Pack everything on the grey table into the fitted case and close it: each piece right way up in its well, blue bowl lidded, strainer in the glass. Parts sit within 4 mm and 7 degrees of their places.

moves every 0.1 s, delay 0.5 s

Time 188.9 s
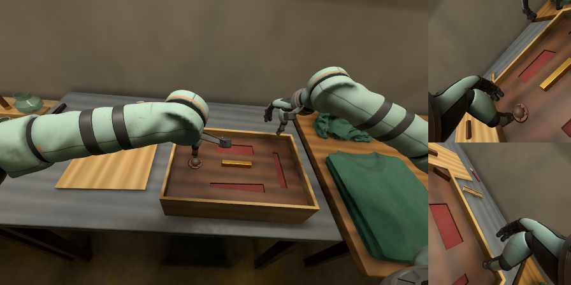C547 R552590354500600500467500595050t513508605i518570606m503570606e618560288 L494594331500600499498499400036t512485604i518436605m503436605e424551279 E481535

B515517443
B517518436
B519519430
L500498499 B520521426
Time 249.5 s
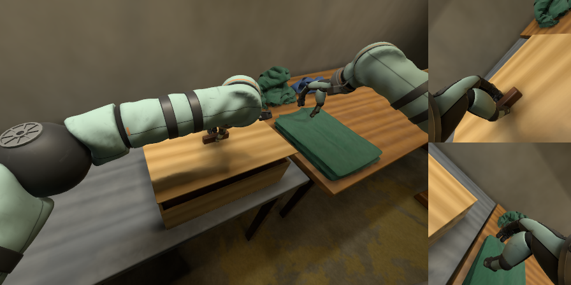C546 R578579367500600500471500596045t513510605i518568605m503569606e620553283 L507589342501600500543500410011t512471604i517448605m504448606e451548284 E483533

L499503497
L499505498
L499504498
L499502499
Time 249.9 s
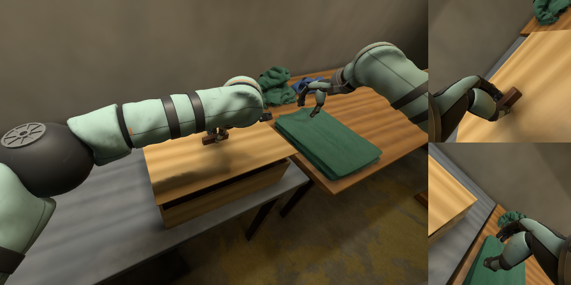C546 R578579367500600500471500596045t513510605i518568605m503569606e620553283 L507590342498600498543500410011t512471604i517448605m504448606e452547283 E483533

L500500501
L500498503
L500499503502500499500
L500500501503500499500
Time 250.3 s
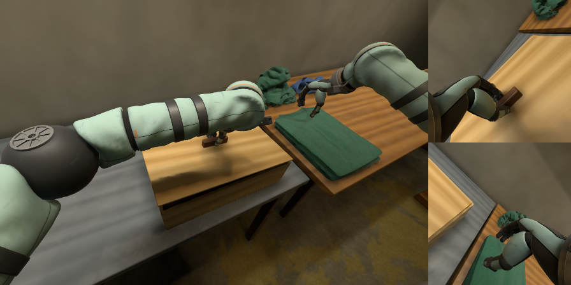C546 R578579367500600500471500596045t513510605i518568605m503569606e620553283 L507593341495600497543499410011t513471604i517448605m504448605e453549283 E483533

L499502499503500499500
L499503498503500498500
L499504497504500498500
L499504497504500499500
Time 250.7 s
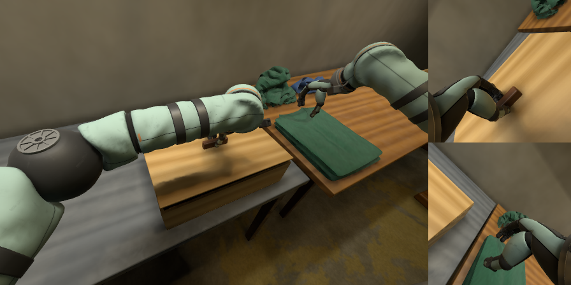C546 R578579367500600500471500596045t513510605i518568605m503569606e620553283 L507595343495600497543499410011t513471604i517448605m504448605e454550283 E483533

L499503497503500499500
L499502497503500499500
L499500497
hold
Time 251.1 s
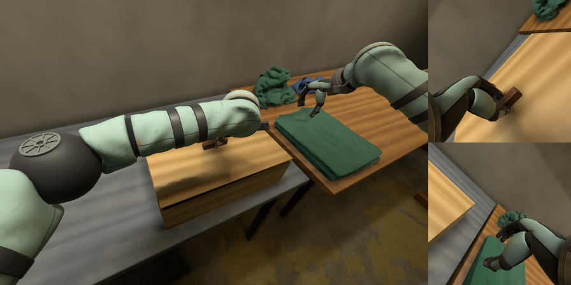C546 R578579367500600500471500596045t513510605i518568605m503569606e620553283 L507597343498600502543503410011t513471604i517448605m504448605e452552284 E483533

hold
L499497498
hold
hold
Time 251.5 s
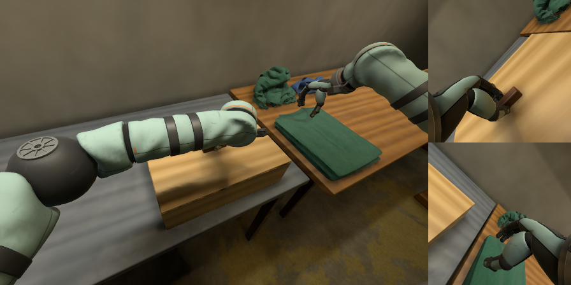C546 R578579367500600500471500596045t513510605i518568605m503569606e620553283 L507600343499600507543507410011t513471604i517448605m504448605e450554284 E483533

hold
L499496498
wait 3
Lt503481493i500512496m500506498
L499499498t501491497i500506498m500503499
L500500498t500501500i499500500m500500499
L500500498i500499500m500499500
Lt500502500i500499500m500499500
Lt500502500i500498500m500498500
Lt500503500i500497500m500497500
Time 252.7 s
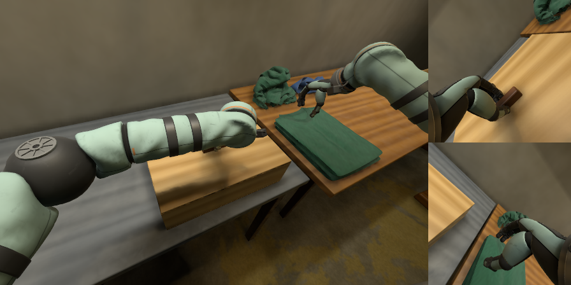C546 R578579367500600500471500596045t513510605i518568605m503569606e620553283 L507600343499600507543507410012t513472604i518448605m504447605e450554284 E483533

hold
Lt500503500i500499500m500499500
hold
hold
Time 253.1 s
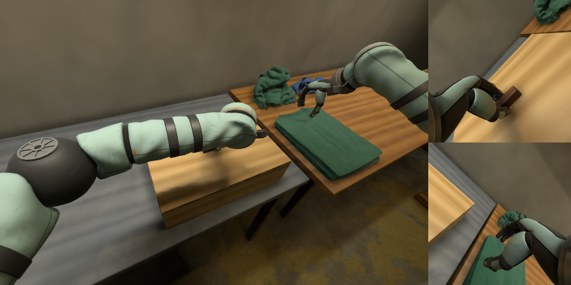C546 R578579368500600500471500596045t513510605i518568605m503569606e620553283 L507600343499600507543506410016t513474604i517445606m503445605e450554284 E483533

L499491499499500500500t500503500i500499500m500499500
L499479499498500500500
L499467499498500499500
L499459499497500499500
L499461498497500500500
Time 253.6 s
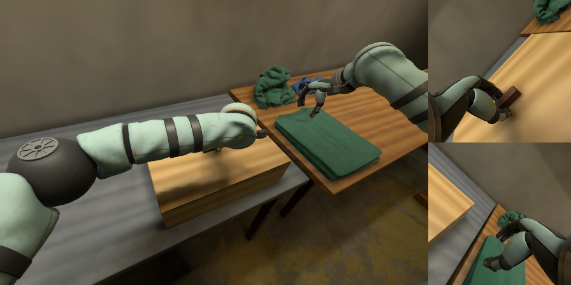C546 R578579368500600500471500596045t513510605i518568605m503569606e620553283 L507600343499600507543506410021t512477604i517443606m503443605e450554284 E483533

L500470498497500500500
L499481499
L499492499
hold
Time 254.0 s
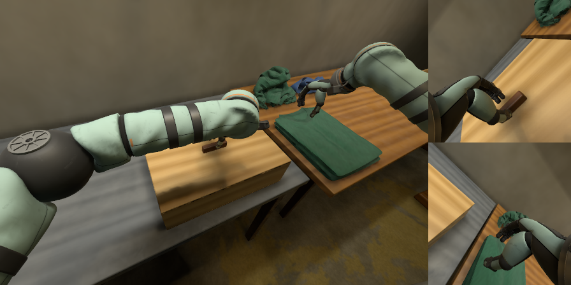C546 R578579367500600500471500596045t513510605i518568605m503569606e620553283 L507590343500600504543503410024t512480604i517443606m503442605e451547284 E483533

hold
hold
hold
hold
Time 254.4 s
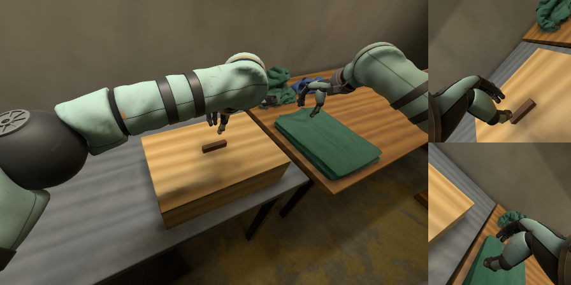C546 R578579368500600500471500596045t513510605i518568605m503569606e620554283 L507579343500600500543500410025t512480604i517443606m503442605e452542284 E483533

hold
hold
hold
hold
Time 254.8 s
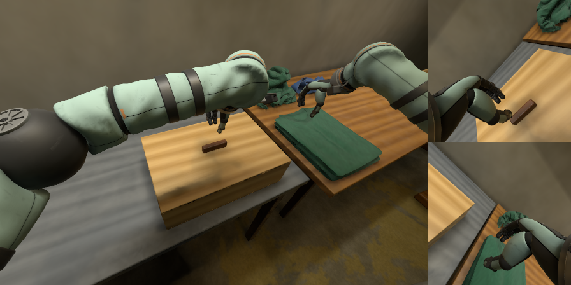C546 R578579367500600500471500596045t513510605i518568605m503569606e620553283 L507579343500600500543500410025t512480604i517443606m503442605e452542283 E483533

hold
hold
hold
hold
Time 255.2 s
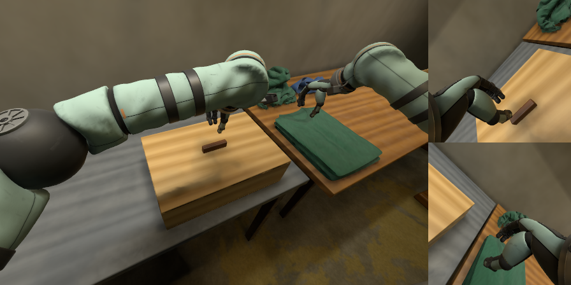C546 R578579368500600500471500596045t513510605i518568605m503569606e620553283 L507579343500600500543500410025t512480604i517443606m503442605e452542283 E483533

done
